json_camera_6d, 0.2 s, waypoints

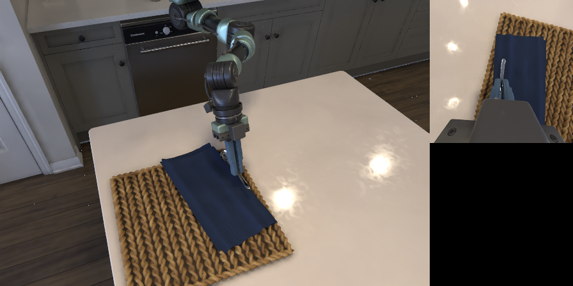R 56 66 791, 16 89 43, -87 33 -36, 6. Camera 666, 1 -73 -69
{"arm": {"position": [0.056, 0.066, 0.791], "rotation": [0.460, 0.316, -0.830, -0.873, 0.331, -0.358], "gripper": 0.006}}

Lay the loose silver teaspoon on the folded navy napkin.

{"arm": {"position": [0.021, 0.081, 0.779], "rotation": [0.477, 0.309, -0.823, -0.863, 0.344, -0.371], "gripper": 0.004}}
